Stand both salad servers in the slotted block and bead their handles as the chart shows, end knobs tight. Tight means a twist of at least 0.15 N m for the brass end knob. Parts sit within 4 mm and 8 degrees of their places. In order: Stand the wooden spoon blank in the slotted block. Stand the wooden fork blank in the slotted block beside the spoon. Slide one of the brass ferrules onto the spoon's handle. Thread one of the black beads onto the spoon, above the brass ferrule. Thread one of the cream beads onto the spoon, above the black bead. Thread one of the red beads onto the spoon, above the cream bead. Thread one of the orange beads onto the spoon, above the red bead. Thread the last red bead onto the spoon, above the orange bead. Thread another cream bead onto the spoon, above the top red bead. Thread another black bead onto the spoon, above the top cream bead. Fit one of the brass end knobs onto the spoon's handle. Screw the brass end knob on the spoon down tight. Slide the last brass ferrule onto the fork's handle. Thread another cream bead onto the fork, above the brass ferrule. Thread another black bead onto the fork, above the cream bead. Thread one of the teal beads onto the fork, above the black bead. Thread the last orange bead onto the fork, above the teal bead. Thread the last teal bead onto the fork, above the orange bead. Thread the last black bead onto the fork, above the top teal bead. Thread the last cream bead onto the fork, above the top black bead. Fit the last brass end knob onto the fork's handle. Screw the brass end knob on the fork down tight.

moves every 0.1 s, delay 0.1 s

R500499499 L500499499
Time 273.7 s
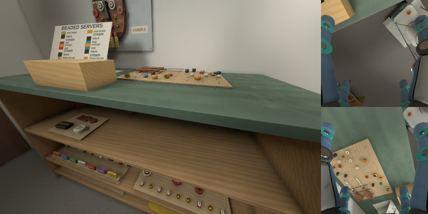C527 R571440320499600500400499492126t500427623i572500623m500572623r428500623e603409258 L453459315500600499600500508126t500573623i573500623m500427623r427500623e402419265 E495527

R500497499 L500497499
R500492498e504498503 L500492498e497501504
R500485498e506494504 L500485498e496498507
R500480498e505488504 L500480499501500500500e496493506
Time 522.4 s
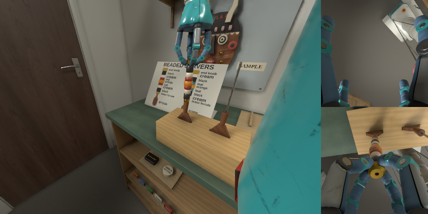C526 R521508333500600500494500400018t500489621i515500622m500520623r485500622e593454334 L403462258501600500567500575126t500573623i573500623m500427623r427500623e395437191 E451526

Ri478503486r522503486
Ri478503486r522503486
Ri478503486m500473485r522503486
Rt500507496i483502490m500479489r517502490
R500497499t500503498i494501497m500492497r506501497
R500496499t500499500i501500500m500501500r499500500
R500490499t500498500i502500500m500502500r498500500
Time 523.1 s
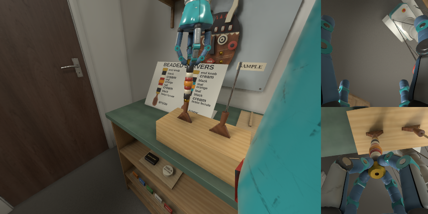C526 R522508333500600500494500400019t500489621i515500623m500521623r484500622e594454333 L403462258501600500567500575126t500573623i573500623m500427623r427500623e395437191 E451526

R502484500t500497500i503500500m500502500r497500500
R507478500t500496500i503500500m500503500r496500500
R513476502500501500500t500486501i512500500m500511500r488500500
R525481504500503500500t500484501i514500500r487500500
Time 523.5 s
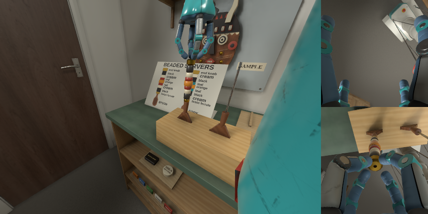C526 R523501333500600500494500400026t500485621i519500623m500524624r481500623e596452331 L402462258501600500567500575126t500573623i573500623m500427623r427500623e395437191 E451526

R536489507500505500500t500486501m500506499
R542496510500506500500e532483458
R541504513500506500500
R528521517500506500500
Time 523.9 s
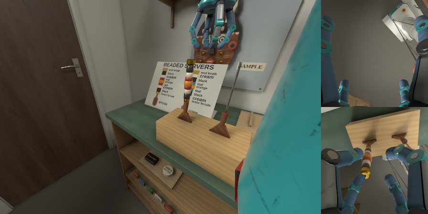C526 R538497337500600500486500401049t500469623i531500623m500532623r469500623e609444314 L403462258501600500567500575126t500573623i573500623m500427623r427500623e395437191 E451526

R513537520500506500500
R506544522500506500500
R505544521500507500500
R505541519500506500500
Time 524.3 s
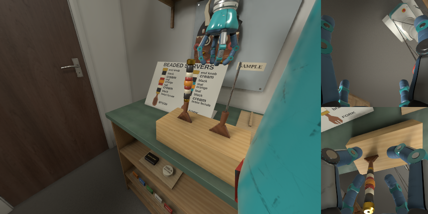C526 R544511345500600500478500402050t500468623i532500623m500532623r468500623e609444314 L403462258501600500567500575126t500573623i573500623m500427623r427500623e395437191 E451526

R505538517501505500500
R505533515501505500500
R504528513501504500500
R503521510501503500500
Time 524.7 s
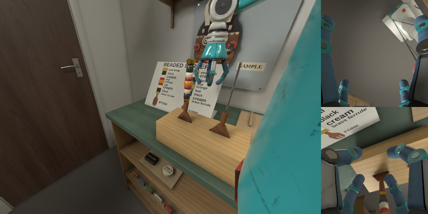C526 R546528353500600500470500405050t500468623i532500623m500532623r468500623e605447320 L403462258501600500567500575126t500573623i573500623m500427623r427500623e395437191 E451526

R503515507500502500500
R502508504
hold
hold
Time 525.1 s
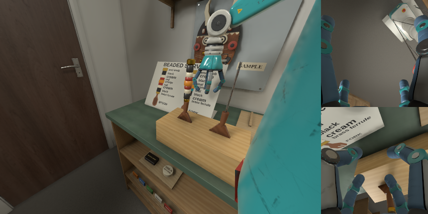C526 R547536356500600500467500406050t500468623i532500623m500532623r468500623e603450324 L403462258501600500567500575126t500573623i573500623m500427623r427500623e395437191 E451526

hold
B497500497
B487500489
B474501477
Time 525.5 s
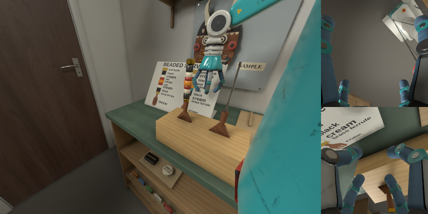C526 R547536356500600500467500406050t500468623i532500623m500532623r468500623e603450324 L402462258501600500567500575126t500573623i573500623m500427623r427500623e396436191 E451526

R505497496501501501500 L506496496 B462501465
B452500457
B444500447
R501499499 L500499500 B440500439
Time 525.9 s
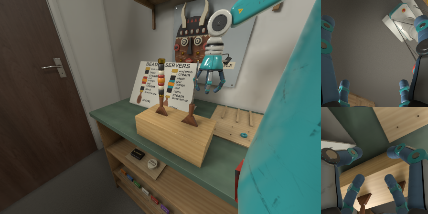C526 R547535356500600500466500406050t500468623i532500623m500532623r468500623e600449326 L403462258501600500567500575126t500573623i573500623m500427623r427500623e393436192 E451526

B439499435
B442498435
B448498433
B457498436
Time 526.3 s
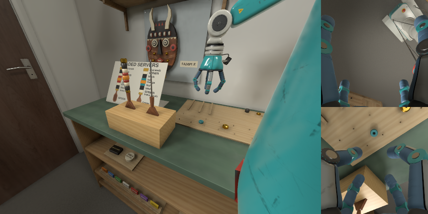C526 R548535356500600501466500406050t500468623i532500623m500532623r468500623e599449327 L403462258501600500567500575126t500573623i573500623m500427623r427500623e393437192 E451526

L499500502 B469498447
B483497460
hold
R497500502
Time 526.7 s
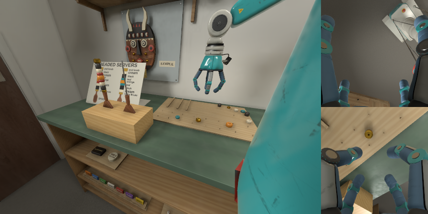C526 R548535356499600501466500406050t500468623i532500623m500532623r468500623e602449324 L403462258501600500567500575126t500573623i573500623m500427623r427500623e395437191 E451526

R497499501 L498500499
L501498496
hold
hold
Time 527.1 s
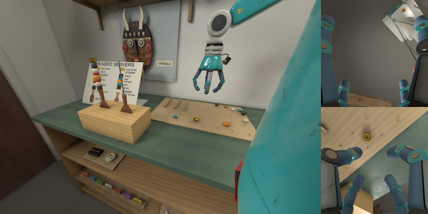C526 R547535356500600501466500406050t500468623i532500623m500532623r468500623e603450324 L403462258501600500567500575126t500573623i573500623m500427623r427500623e395437191 E451526

hold
hold
hold
hold
